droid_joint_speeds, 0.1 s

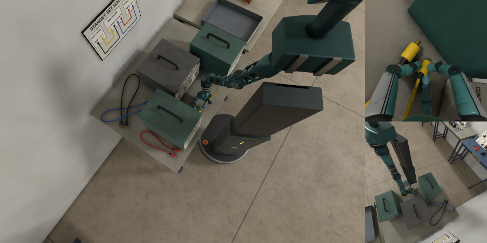R joints -62 14 44 32 -91 -45, 63 342 823, -63 51 -59, 31 86 41, 16, tips 0 -19 152, 10 6 149, -17 10 152. Torso joints 841. Base. Camera -433 332 2102, 28 6 -96, 13 -99 -3

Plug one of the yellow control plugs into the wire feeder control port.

[0.06, -0.43, 0.82, 0.34, -0.13, 0.60, 0.99, 0.000, -0.017, 0.004, 0.044, 0.026, 0.029, -0.031, 0.005, 0.018, 0.000, 0.000, 0.000, 0.00]
